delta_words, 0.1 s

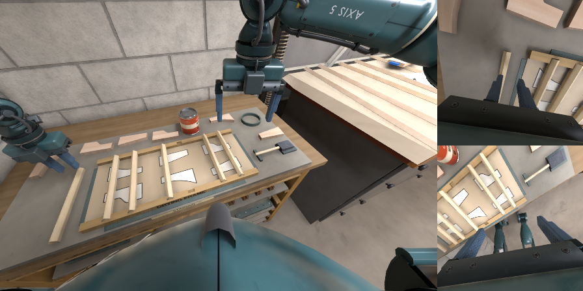R 63 207 302, 0 100 0, 100 0 0, 110. L -486 383 277, 0 100 2, 94 -1 33, 31. Base. Head 0 46. Camera 484, 0 72 69, 100 0 0

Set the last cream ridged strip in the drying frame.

R right 0 L left 17 down 10 near 6 tipaway 0 B500500500 E501500
